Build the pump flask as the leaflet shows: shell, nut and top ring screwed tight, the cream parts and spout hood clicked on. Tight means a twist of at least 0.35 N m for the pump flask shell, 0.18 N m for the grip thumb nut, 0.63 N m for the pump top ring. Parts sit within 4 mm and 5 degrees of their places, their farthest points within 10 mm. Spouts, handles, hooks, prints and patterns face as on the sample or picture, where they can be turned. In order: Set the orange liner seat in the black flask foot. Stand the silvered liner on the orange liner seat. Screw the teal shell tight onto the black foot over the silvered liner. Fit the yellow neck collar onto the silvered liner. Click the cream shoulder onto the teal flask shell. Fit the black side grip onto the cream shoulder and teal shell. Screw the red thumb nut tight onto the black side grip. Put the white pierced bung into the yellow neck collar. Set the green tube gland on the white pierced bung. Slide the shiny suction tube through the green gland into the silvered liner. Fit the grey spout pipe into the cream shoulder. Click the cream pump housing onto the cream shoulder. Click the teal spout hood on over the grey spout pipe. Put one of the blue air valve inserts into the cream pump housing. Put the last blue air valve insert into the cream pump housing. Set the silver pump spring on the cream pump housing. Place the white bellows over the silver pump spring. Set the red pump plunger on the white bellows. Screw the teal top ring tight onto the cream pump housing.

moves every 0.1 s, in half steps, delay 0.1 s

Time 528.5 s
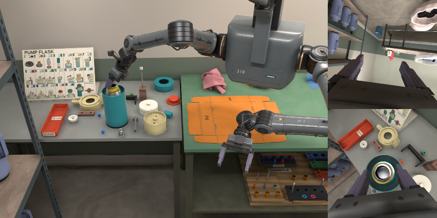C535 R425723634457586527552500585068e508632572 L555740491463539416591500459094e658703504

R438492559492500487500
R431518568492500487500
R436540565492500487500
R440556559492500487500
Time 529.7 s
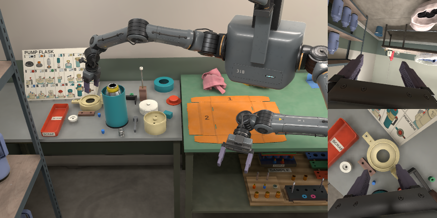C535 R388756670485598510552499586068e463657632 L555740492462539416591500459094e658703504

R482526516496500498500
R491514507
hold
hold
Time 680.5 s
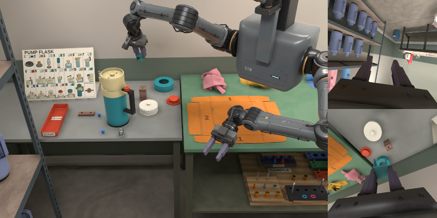C535 R459701666510594532404501529029e514630599 L537740509442539429578500437049e639703494

R406494474500444502500
R407500470500446502500
R405500470500446502500e473510519
R405502470500446500500e470508527
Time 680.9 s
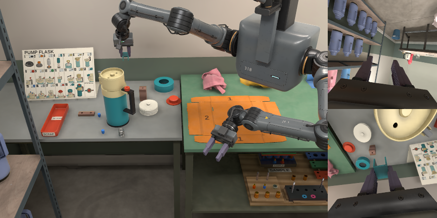C535 R438700660496594535401501486029e508633602 L537740509442539429578500437049e639702494

R405502468498446502500
R407506468498446502500
R413510471500446502500
R431524475500448502500
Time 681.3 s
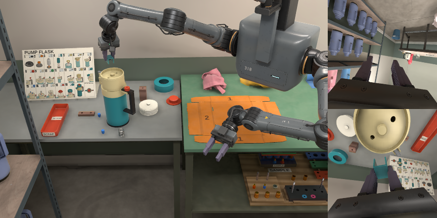C535 R417700654482594529415501447029e500637609 L536740509442539429577500437049e639702494

R454538482498454502500
R475538491498466500500
R490530497500478500500
hold
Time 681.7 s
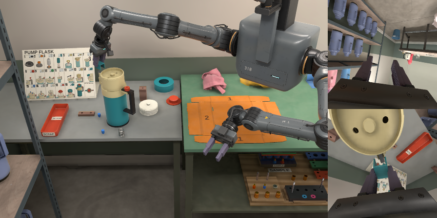C535 R408708650474594522436500423029e497642610 L537740509442539429578500437049e639702494

R500504498
R500500500500500500500
hold
R500502500
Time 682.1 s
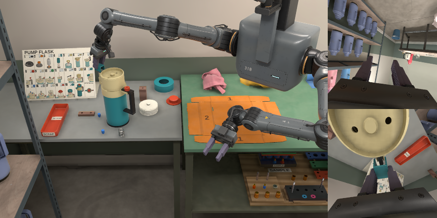C535 R408709650473594522438500422029e497643610 L536740509442539429578500437049e639702494

R500514500
R500526500
R502532500
R502530500
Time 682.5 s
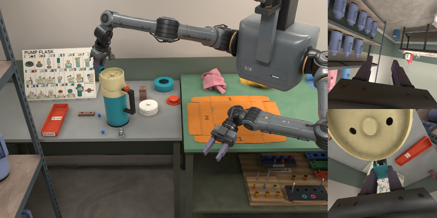C535 R408714650474594522438501422029e496645608 L536740509442539429578500437049e639702494

R500524500
R500520500
R500512500
hold
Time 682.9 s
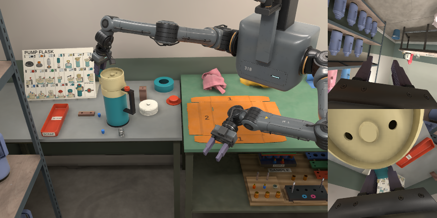C535 R408717650473594522438501422029e496648607 L536740509442539429578500437049e639702494

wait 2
R502514498
R504524497
R509532495
R511538495
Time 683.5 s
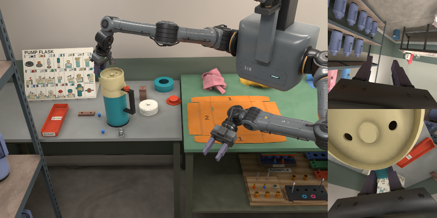C535 R408718650473594522438501422029e496648606 L536740509442539429578500437049e639702494

R513540494
R513538494
R513532496e497500506
R511526495e495496511
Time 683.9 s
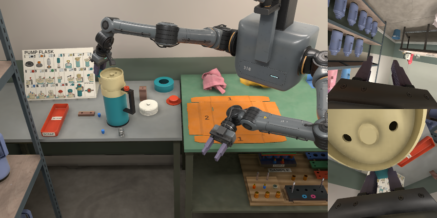C535 R408718650471593523438500422029e497648605 L535740509442539429578500437049e639702494

R508514497e492498513
R506504499
R504502499
hold
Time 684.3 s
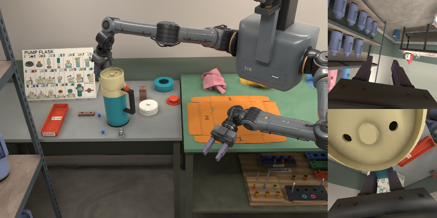C535 R408718650471593523438500422029e497648606 L537740509442539429578500437049e639703494

hold
R502502498
hold
hold
hold
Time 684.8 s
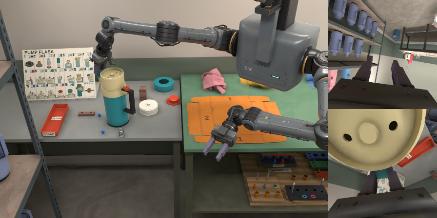C535 R408718650472593523438500422029e497648606 L536740509442539429578500437049e639702494

R504504499
hold
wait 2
R502504498497500496510
R502504498497500496509
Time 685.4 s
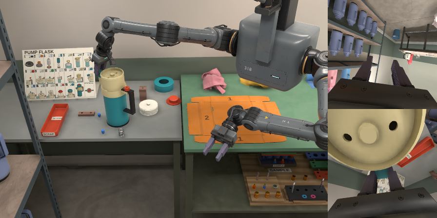C535 R408718650472593523438500422029e497648606 L536740509442539429578500437049e639702494

hold
hold
hold
hold
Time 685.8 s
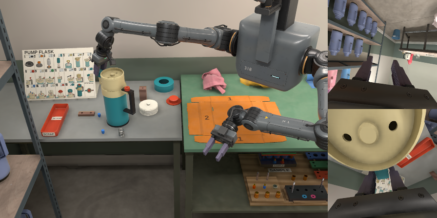C535 R408718650473594522438500422038e496648607 L537740509442539429578500437049e639702494

R502490498500500500500
R506476497
R504462486500500502500
R493452475502498502500
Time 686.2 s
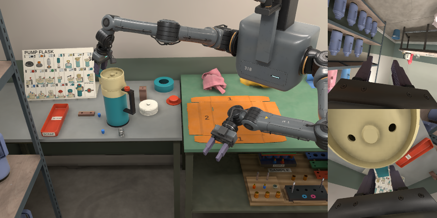C535 R409713648472594522438500422038e498645606 L537740509442539429578500437049e639702494

R471458456
R446476433500498500500
R437504420500496500500
R448536415500494500500
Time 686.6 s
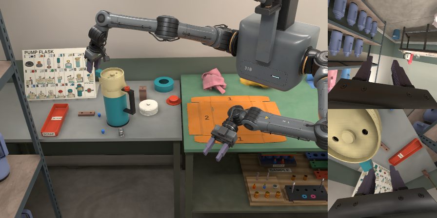C535 R399708635472593522440501420038e495644613 L536740509442539429578500437049e639702494

R469566422498494500500
R494590435498496500500
R513606447498496500500
R524610455498494500500e519548442
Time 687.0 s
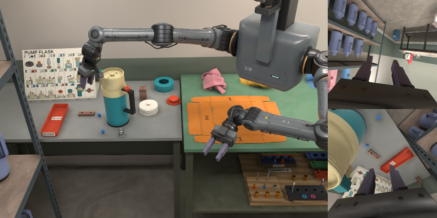C535 R396723621472594521442500418038e492652612 L536740509442539429578500437049e639702494

R527608463e521546448
R530608467500496500500
R534608472500494500500
R538608472
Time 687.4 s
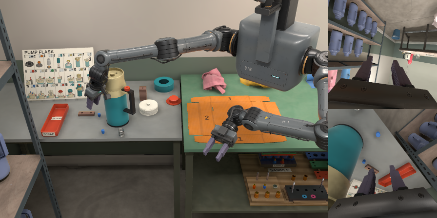C535 R403751612471594519446500416038e497667598 L536740509442539429578500437049e639702494

R535600476500496500500
R531588480
R522568485498498500500
R516546488
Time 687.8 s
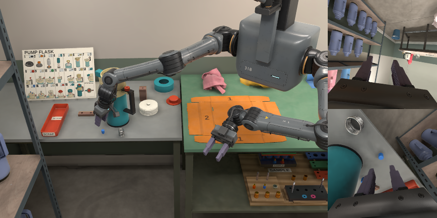C535 R410771608471594518447500415038e501679593 L537740509442539429578500437049e639702494

R509526493
hold
hold
hold
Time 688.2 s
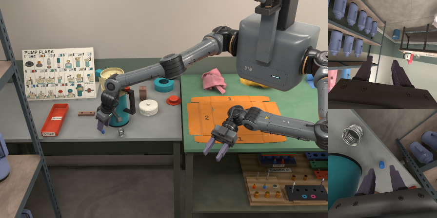C535 R411774607471594517448499415038e502681592 L536740509442539429578500437049e639702494

hold
hold
hold
R498498502
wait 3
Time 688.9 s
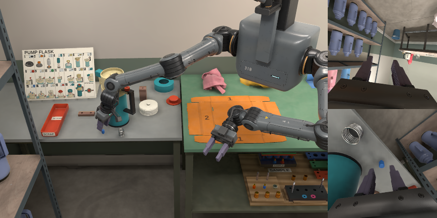C535 R411774607471594517448499415038e502681593 L536740509442539429578500437049e639702494

R498514502500500500497e493500507
R493528505e486510514
R493530507e486518514
R493526505e490522513
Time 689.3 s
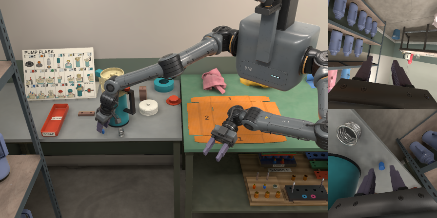C535 R410778608471594518448500415038e500683595 L536740509442539429577500437049e639702494

R496516501e497514508
hold
hold
hold
hold
